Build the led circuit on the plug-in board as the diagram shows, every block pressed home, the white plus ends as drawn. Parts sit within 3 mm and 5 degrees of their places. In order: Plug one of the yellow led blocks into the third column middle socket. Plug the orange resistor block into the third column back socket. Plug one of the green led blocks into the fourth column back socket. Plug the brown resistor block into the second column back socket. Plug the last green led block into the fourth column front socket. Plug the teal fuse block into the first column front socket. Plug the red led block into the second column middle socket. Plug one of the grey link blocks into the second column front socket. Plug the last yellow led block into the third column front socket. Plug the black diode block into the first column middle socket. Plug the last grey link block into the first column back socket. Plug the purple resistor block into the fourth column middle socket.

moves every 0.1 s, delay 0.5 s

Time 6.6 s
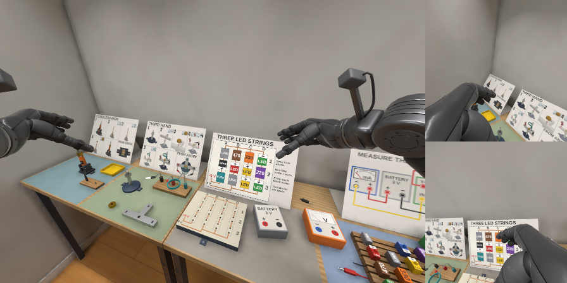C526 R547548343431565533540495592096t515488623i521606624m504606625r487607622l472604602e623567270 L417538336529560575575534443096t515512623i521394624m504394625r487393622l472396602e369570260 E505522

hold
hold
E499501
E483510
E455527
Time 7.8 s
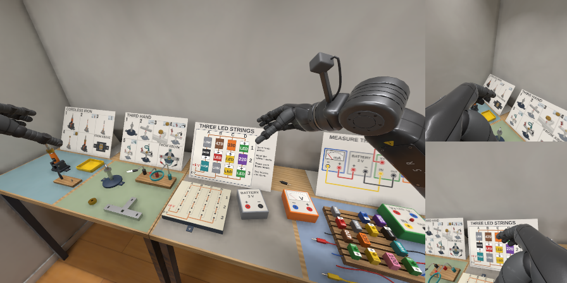C533 R521545351426565518520495598096t515488623i521606624m504606625r487607622l472604602e610564296 L396535317512560579585535460096t515512623i521394624m504394625r487393622l472396602e364567233 E493529

hold
hold
hold
hold
hold
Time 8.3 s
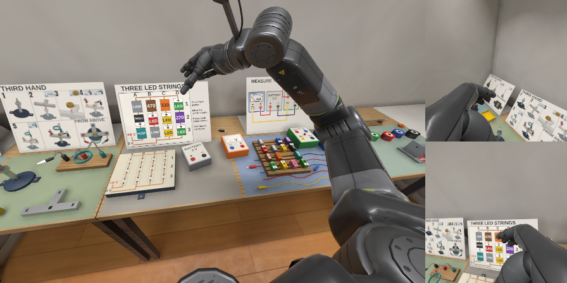C543 R481541353424565494489495599096t515488623i521606624m504606625r487607622l472604602e583560328 L373531282487560579593535489096t515512623i521394624m504394625r487393622l472396602e369563192 E475540

Ri501500500r500494501l500499500
Ri502500500m501500500r500467498l502482507
Rm502500500r502439474l505451500
Rm502500500r502447453l507439474
Ri501500500r504472453l505458452
Rr501494474l503486463
Rr500499492l500500482
Rr500500498l500501496
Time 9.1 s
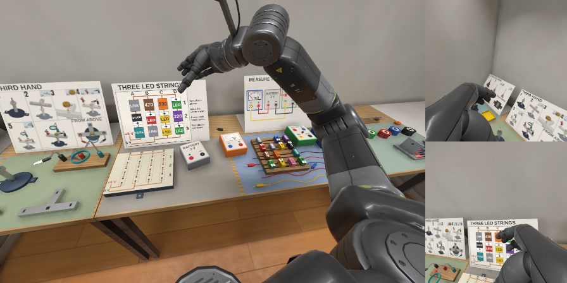C543 R481541353424565494488495599096t515488623i523605624m505606625r486567616l473580609e583560328 L372530281487560579593535489096t515512623i521394624m504394625r487393622l472396602e369563191 E475540

Rr500500498l500501497
R500500499
R499500497498498501500r500500498
R498501494497497501500r500500498l501500500e503499499
R498501491496496502500l501500500e504498498
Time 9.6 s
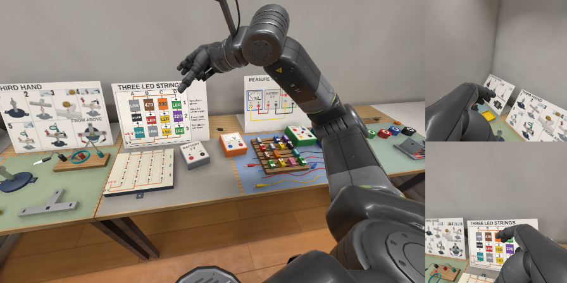C543 R481541353424565494488495599096t515488623i524605624m506606625r490540570l478538561e583560328 L372530281487560579593535489096t515512623i521394624m504394625r487393622l472396602e369563191 E475540

R497502488495495503500r500501499e504498498
R496502486493493503500e505499498
R495502484491492504500e507497497
R496500482489492505500e508496496
R496501479487491506500e508497496
R497499477486491507500e510497495
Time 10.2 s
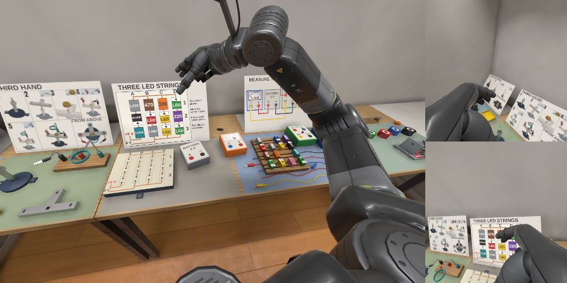C543 R480542350423563488484499599096t515488623i524605624m506606625r490540567l479539560e584560328 L372531281487560579593535489096t515512623i521394624m504394625r487393622l472396602e369563191 E475540

R497496476484491508500e510496495
R498492476482491509500e511495494
R499490477480491511500e513497493
R501486479478492512500e514495492
R503483481476494513500e513497492
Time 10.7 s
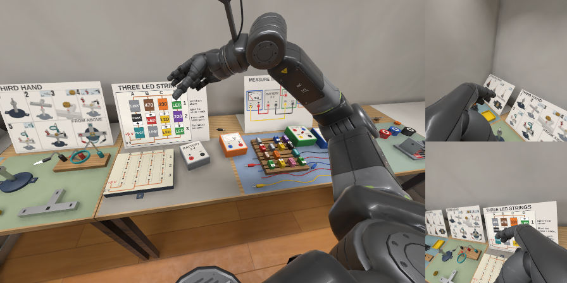C543 R477542340422552467470515594096t515488623i524605624m506606625r490540566l479539560e588559326 L372530281487560579593535489096t515512623i521394624m504394625r487393622l472396602e369563191 E475540

R504479485474495514500e515497491
R506476490472497515500e515496490
R508472497470499516500e514496490
R511470504469501517500e515497489
R513470513467504517500e516498488
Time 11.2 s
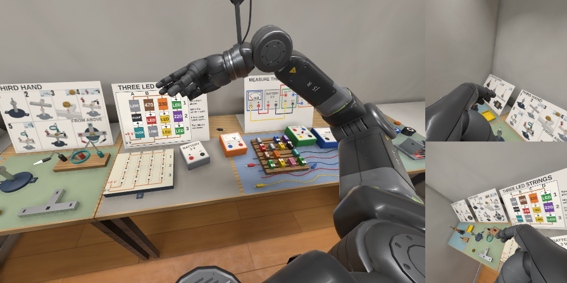C543 R476537328421523443453537580096t515488623i524605624m506606625r490540566l479539560e594556323 L372530281487560579593535489096t515512623i521394624m504394625r487393622l472396602e369563191 E475540

R516471522465506517500e515499488
R519474531464508518500e515497487
R523479539463511518500e515497486
R527486547462513517500e516498485
R531494553460515516500e515498485
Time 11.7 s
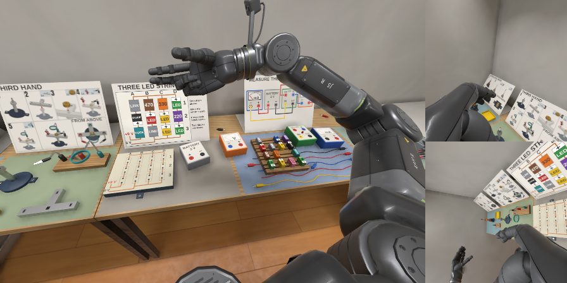C543 R480522326423471443438556555096t515488623i524605624m506606625r490540566l479539560e601555317 L372530281487560579593535489096t515512623i521394624m504394625r487393622l472396602e369563191 E475540

R535503557459516515500e516499484
R538514558459517514500
R542526557458519512500
R544536554457520511500
R547545547458519510500e513499482
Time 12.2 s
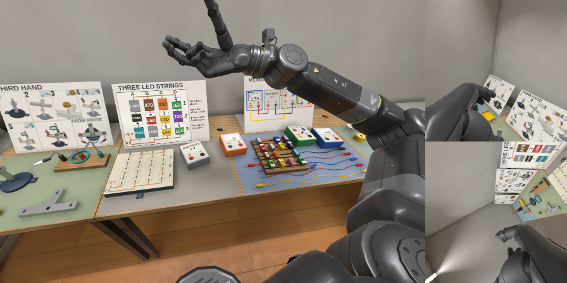C543 R491510346433427490427563528096t515488623i524605624m506606625r490540566l479539560e609554311 L372531281487560579593535489096t515512623i521394624m504394625r487393622l472396602e369563191 E475540

R547555539458519509500e512504484
R547563530457518508500
R545567519457518507500
R542569508458516507500
R539569497459515506500
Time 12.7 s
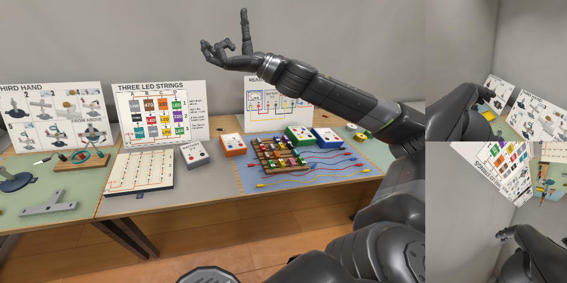C543 R512521377458433561419558508096t515488623i524605624m506606625r490540566l479539560e615553302 L372531281487560579593535489096t515512623i521394624m504394625r487393622l472396602e368563191 E475540

R537567489459514506500
R534562482461512505500
R532556478463511505500
R530549475465510505500
R528541474468509506500e506504487 Le500501500
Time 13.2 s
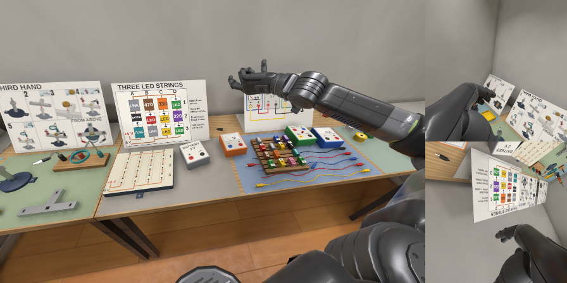C543 R536555389488490599413548494096t515488623i524605624m506606625r490540566l479539560e621554294 L372530281487560579593535489096t515512623i521394624m504394625r487393622l472396602e368563191 E475540

R525533474471508506500e506504488
R522526475474507506500e505504489
R519521476476506507500e505502490
R515517477478505507500e503502492
R513512479481504507500e503502493
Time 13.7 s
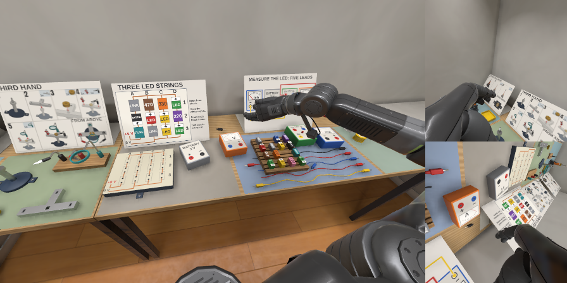C543 R553587379505551586407533486096t515488623i524605624m506606625r490540566l479539560e625555286 L372530281487560579593535489096t515512623i521394624m504394625r487393622l472396602e368563191 E475540

R510509481483502507500e502502494
R508505483486502507500e502502494
R506503485488502506500e502502494
R504502488490501505500
R503501491492500504500
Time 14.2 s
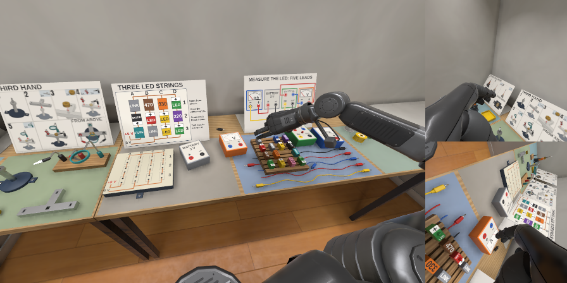C543 R563600365505582557402516485096t515488623i524605624m506606625r490540566l479539560e627556281 L372530281487560579593535489096t515512623i521394624m504394625r487393622l472396602e368563191 E475540

R502500493495500503500
R501500496497500502500
R500500498
hold
hold
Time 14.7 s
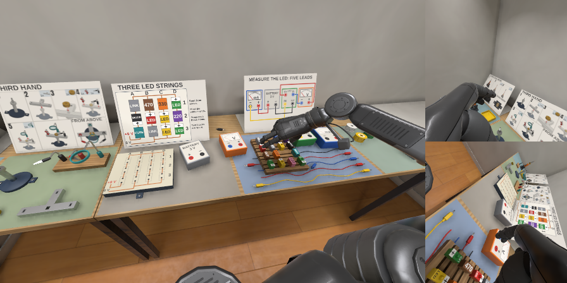C543 R566603357496593538401502486096t515488623i524605624m506606625r490540566l479539560e627557278 L372530281487560579593535489096t515512623i521394624m504394625r487393622l472396602e368563191 E475540

hold
hold
hold
R499499501
hold
hold
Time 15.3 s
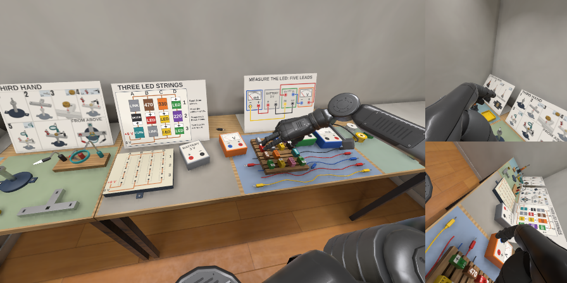C543 R567603355494594534401499485096t515488623i524605624m506606625r490540566l479539560e628557278 L372530281487560579593535489096t515512623i521394624m504394625r487393622l472396602e368563191 E475540

hold
R501499500t500504501i500493501m500496500
R502500500t500509501i500487501m500491500
R504501501499500500500t500511501i500486500m500488500
R505503501t500513500i500489500m500488500
R505505501t500512500i500488500m500488500
R506506501500500499500t500512500i500487500m500488500
R506506501t500513500i500488500m500488500
R506507501499500499500t500511500i500488500m500488500
R506507501t500510500i500490500m500488500
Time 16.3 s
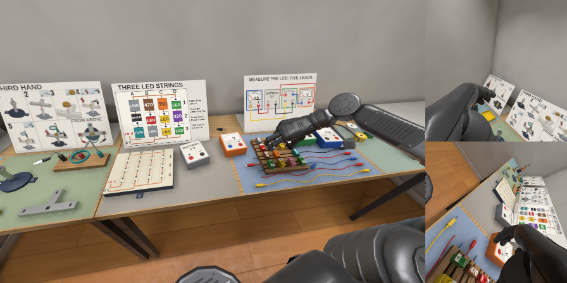C543 R568603355494594533401499485076t515500624i524589625m506594625r490540566l479539560e628557278 L372530281487560579593535489096t515512623i521394624m504394625r487393622l472396602e368563192 E475540

R505508501t500509500i500495500m500489500
R505508501t500508500i500497500m500495500
R506509501t500503500m500497500
R506509501499500500500
R506510501t500506499i500496499m500495499r500500499l500500499
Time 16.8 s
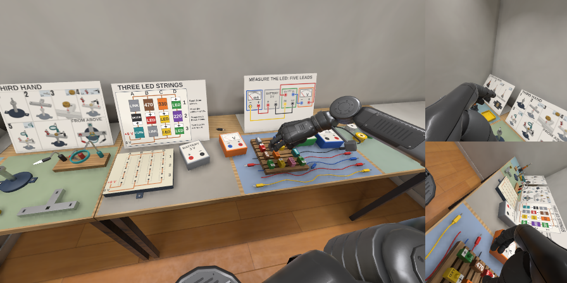C543 R572607356495594532401500485038t515519624i524570625m506574625r490540566l479539560e628557277 L372530281487560579593535489096t515512623i521394624m504394625r487393622l472396602e368563191 E475540

R505510501499499500500t500502500i500500499m500499500r500500499l500500499
R505511501i500501500r500499500l501500500
R505511501r500500501l500500501
R506511501
R505510500
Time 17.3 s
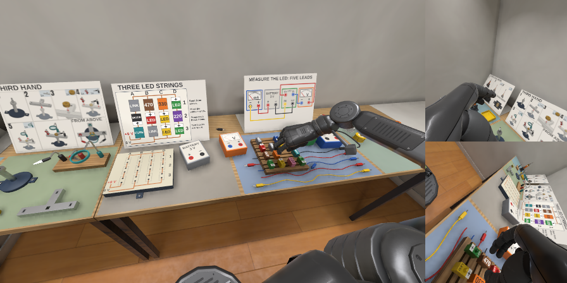C543 R575612356495595532401500485025t515526624i524566625m506566625r490540566l479539560e628557277 L372530281487560579593535489096t515512623i521394624m504394625r487393622l472396602e368563191 E475540

R503507500499500499500
R501503501
hold
R499500500500500500500
hold
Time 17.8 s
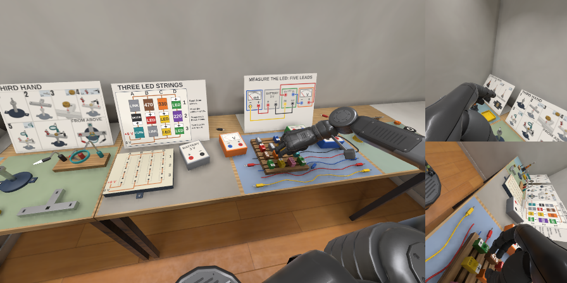C543 R578617356495595531401500484025t515527624i524567625m506566625r490540567l479539560e628557277 L372530281487560579593535489096t515512623i521394624m504394625r487393622l472396602e368563191 E475540

hold
R501508500
R502518500
R501523500
R500521500
R499515500
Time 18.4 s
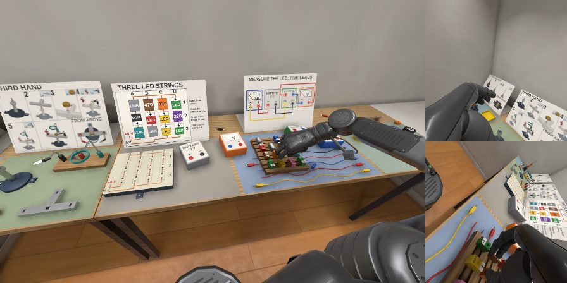C543 R578619356495595530401500484025t515527624i524567625m506566625r490540567l478539560e628557278 L372530281487560579593535489096t515512623i521394624m504394625r487393622l472396602e368563191 E475540

R499511500t500503500i500498500m500497500
R499505501t500506500i500496500m500495500
R500502501i500496500m500495500
R500501500t500505500i500495500m500495500
Rt499500500i500495500m500499500
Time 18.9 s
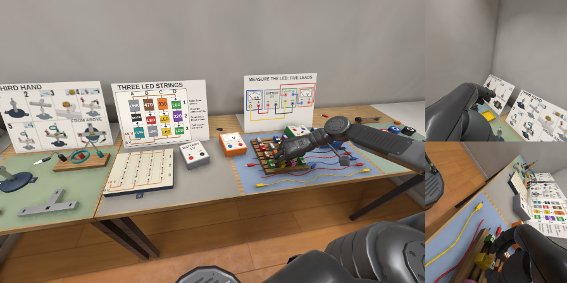C543 R579627356495595530401500484025t515527624i524567625m506566625r490540567l478539560e627557280 L372530281487560579593535489096t515512623i521394624m504394625r487393622l472396602e368563191 E475540

Rt500504499i500499500m500498499r500500499
R500498500t502514496i499496498m500494497r500500497l500500498
R500487501t503522492i498493497m500490496l501500497
R498473501t503523491i498490496m499489495r500500497
R492463500m499488495r500500497l501501497e503502492
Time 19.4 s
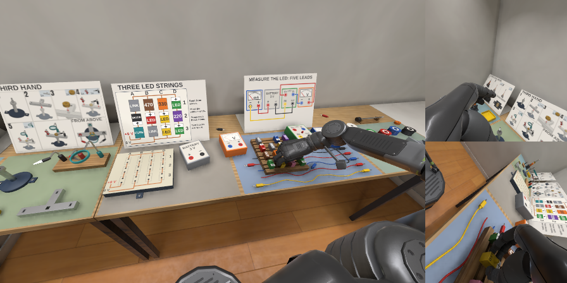C543 R579630356495595531401500484015t515531625i524562626m506561626r490540567l478539560e627557280 L372530281487560579593535489096t515512623i521394624m504394625r487393622l472396602e368563191 E475540

R485462499t502521492i499489496r500500497e502502495
R472470499r500500497l500500498e499501503
R459480499r500500497l500500498
R444491498
R434497497r500501497l500501498
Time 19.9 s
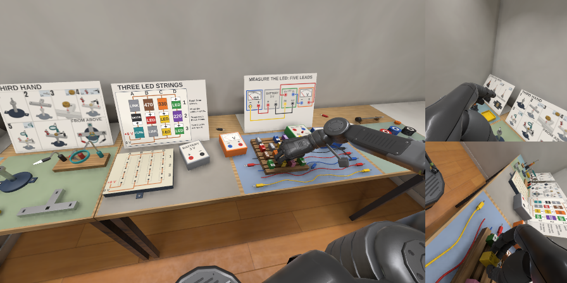C543 R578623356495595531401500484013t515534624i523562625m506561625r490540563l479539557e627557278 L372530281487560579593535489096t515512623i521394624m504394625r487393622l472396602e368563191 E475540

R429499496
R428499496
R429499496r500501499l500501498
R429499496
R429499495e466495546
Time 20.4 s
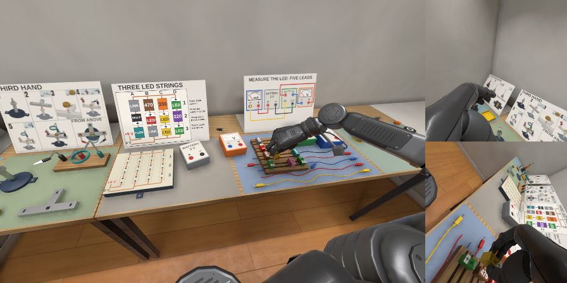C543 R560613355496595530401500484013t515534624i524562625m506561625r490540559l479540554e625556285 L372530281487560579593535489096t515512623i521394624m504394625r487393622l472396602e368563191 E475540

R429500495r499501499e459492547
R429499496e453491546
R430499496500499500500e448493543
R431499496e444495539
R431500495e443496534
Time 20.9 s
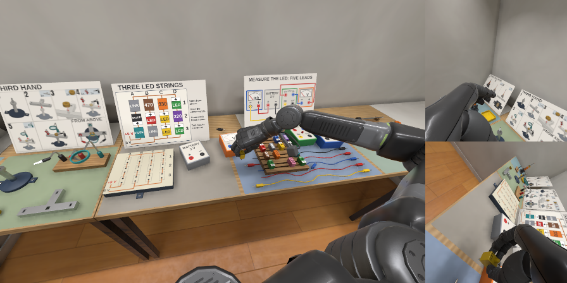C543 R525612353496595530401500484013t515534624i524562625m506561625r490542557l478542551e613555306 L372530281487560579593535489096t515512623i521394624m504394625r487393622l472396602e368563191 E475540

R431500496e440497529
R430498496e437498524
R431499496e433500519
R431499496e434500513
R434500496e435502508
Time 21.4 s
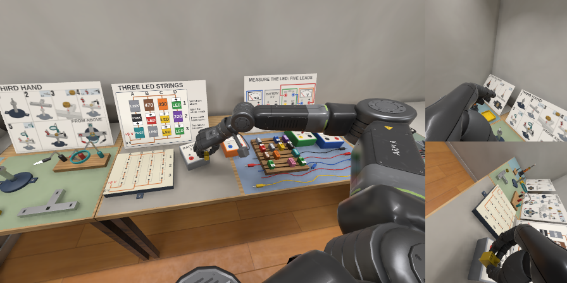C543 R490613351496595530401501483013t515534624i524562625m506561625r490542556l478542551e587551327 L372530281487560579593535489096t515512623i521394624m504394625r487393622l472396602e369563191 E475540

R441502496e441505503
R456511497e455509499
R470518499e468511498
R485523500
R495524500
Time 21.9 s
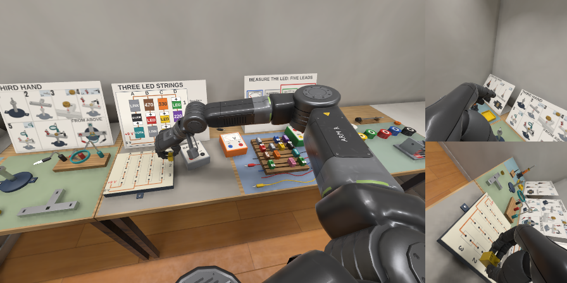C543 R455613349496595530401501483012t515534624i524562625m506561625r490542556l478542551e554551335 L372531281487560579593535489096t515512623i521394624m504394625r487393622l472396602e369563191 E475540

R500514501
R502505500
hold
hold
hold
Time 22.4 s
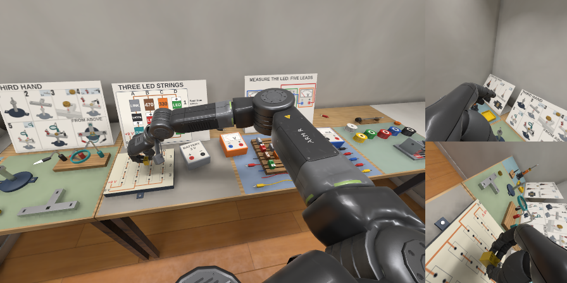C543 R438620347496595530401501483012t515534624i524562625m506561625r490542556l478542551e539556335 L373530281487560579593535489096t515512623i521394624m504394625r487393622l472396602e369563192 E475540

hold
hold
R503498500
hold
hold
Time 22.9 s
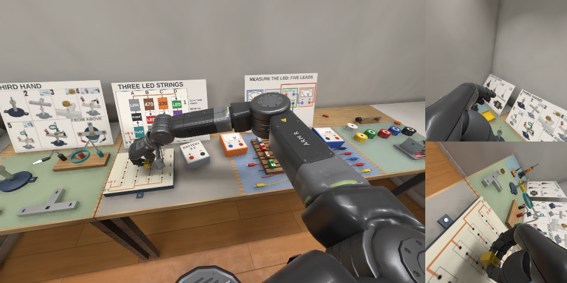C543 R438623347495595530401500483012t515534624i524562625m506561625r490542556l478542551e539557334 L373530281487560579593535489096t515512623i521394624m504394625r487393622l472396602e369563192 E475540

R501499499
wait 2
R502499501500499502500
R504500502500497503500
R504502502
R502503501
R501504500
R501504499
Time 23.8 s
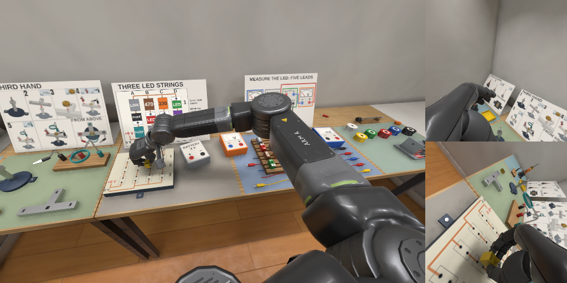C543 R438623348495595530401500483012t515534624i524562625m506561625r490542556l478542551e540557335 L373530281487560579593535489096t515512623i521394624m504394625r487393622l472396602e369563192 E475540

R502506499
R502508500
R502508500
hold
hold
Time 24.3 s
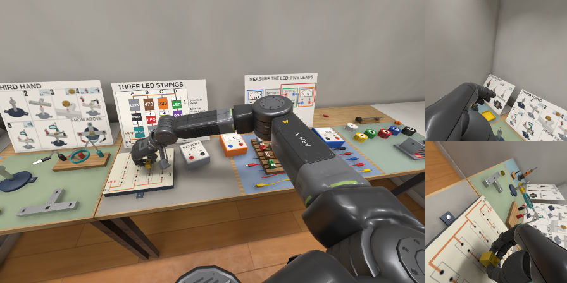C543 R439625348492595530402498481012t515534624i524562625m506561625r490542556l478542551e541559335 L373530281487560579593535489096t515512623i521394624m504394625r487393622l472396602e369563192 E475540

R502509499t505534484i497483494m499482491r500501501l500500501
R502513499t508547470i496475488m499474484
R502515499t509548469i496474488r500501500
R503517499m499474484
R503517500t510548468m500474485l501500499
hold
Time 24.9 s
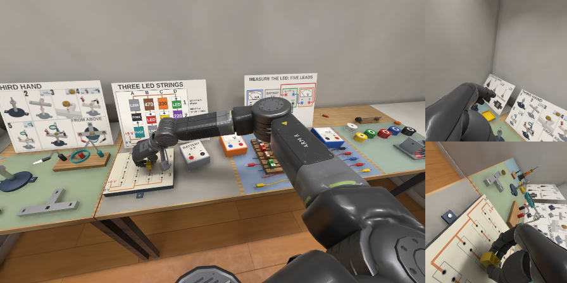C543 R438626349492595531402498481012t514534624i524561625m506561625r490542556l478542551e541561335 L373530281487560579593535489096t515512623i521394624m504394625r487393622l472396602e369563192 E475540

hold
R501507500
R501503501t507539479i499480492m500480490e496497500
R501502501t502515495i500493498m500493497
R501501500t500499500i500501500m500501500
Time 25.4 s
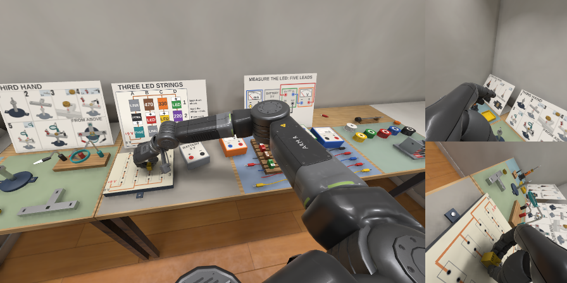C543 R438629349491595531402497481011t513535624i521561625m505561625r490543556l478542551e540562335 L372530281487560579593535489096t515512623i521394624m504394625r487393622l472396602e368563192 E475540

R501501500
R501498500t500499500i499502500m500502500
R501487500t500499500i500502500m500502500
R503475500t500495500i500505500m500505500r500499501l500499501
R510469501t501494500i501505500m501504500r500500503
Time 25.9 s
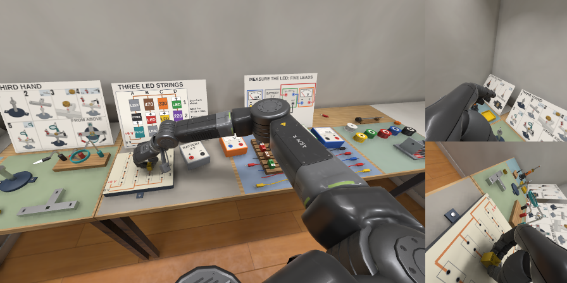C543 R439628348492595530402498481014t513533624i521562625m505561625r490543556l478542551e540561335 L373530281487560579593535489096t515512623i521394624m504394625r487393622l472396602e369563192 E475540

R520472502t502496500i502503500m501502500r500499504l500499504
R536480505i502500500r500499503l500499503
R550488507t501501500r500497504l501499506e548490499
R562495509r500498504e558493495
R567498509500501499500r500498503l501499504e560496491
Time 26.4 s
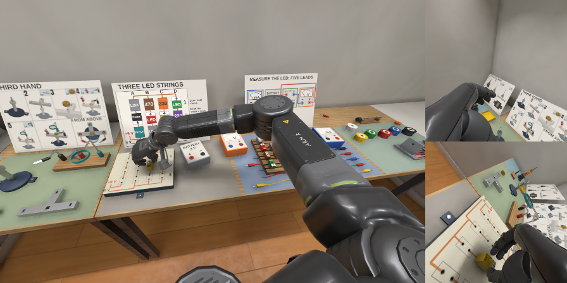C543 R440621348492595530402498481024t513528624i521567625m505567625r490543558l478541551e543557335 L373530281487560579593535489096t515512623i521394624m504394625r487393622l472396602e369563191 E475540

R569500509r500500502l500500502e562499486
R568500508r500500502l500500501e559500482
R568499509e558501477
R569499510500501500500e558503472
R568499510e553503469
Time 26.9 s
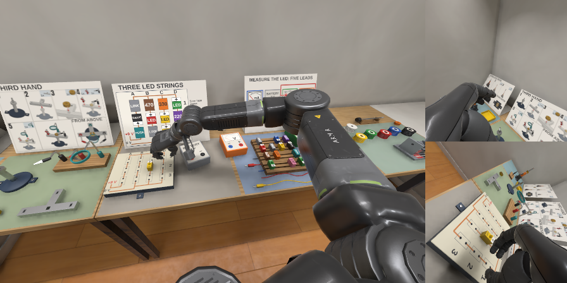C543 R464616352492595531402498481025t515527624i523567625m506567625r490540564l479539558e566554334 L373531281487560579593535489096t515512623i521394624m504394625r487393622l472396602e369563191 E475540

R568500509500501499500
R568499509
R568500509
R568500510501501499500
R569500510
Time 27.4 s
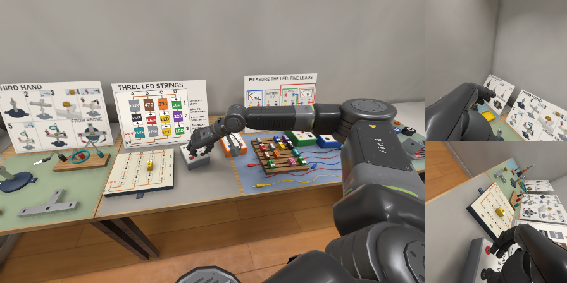C543 R498616357493595531402498483025t515527624i523567625m506567625r490540566l478539559e595554322 L372530281487560579593535489096t515512623i521394624m504394625r487393622l472396602e369563191 E475540

R569499510
R569499510
R568500510
R566500510500501499500
R560501509
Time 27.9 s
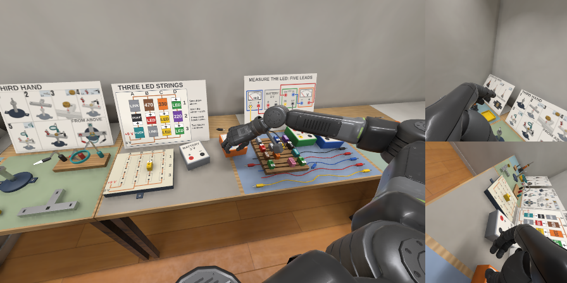C543 R531616362494595532401499484025t515527624i523567625m506567625r490540566l478539559e615556303 L372530281487560579593535489096t515512623i521394624m504394625r487393622l472396602e368563191 E475540

R552502508
R539507506
R525511504
R512509502
hold
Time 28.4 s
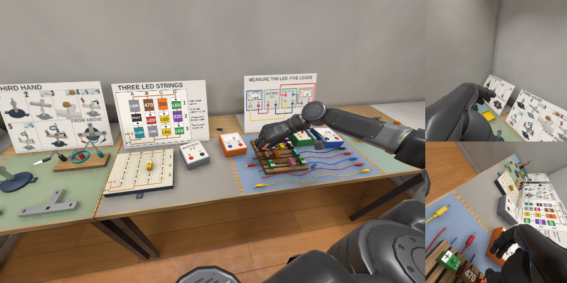C543 R564616366495595532401499485025t515527624i523567625m506567625r490540566l478539559e623556290 L372530281487560579593535489096t515512623i521394624m504394625r487393622l472396602e368563191 E475540

hold
hold
hold
hold
R498500500
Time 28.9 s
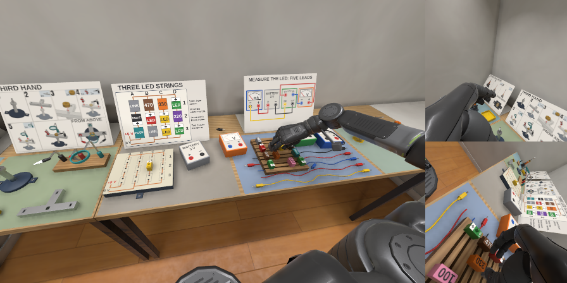C543 R577620368495595532401500485025t515527624i523567625m506567625r490540566l478539559e623555289 L372530281487560579593535489096t515512623i521394624m504394625r487393622l472396602e368563191 E475540

R497500500
hold
hold
hold
R501506501500499500500
R502513501
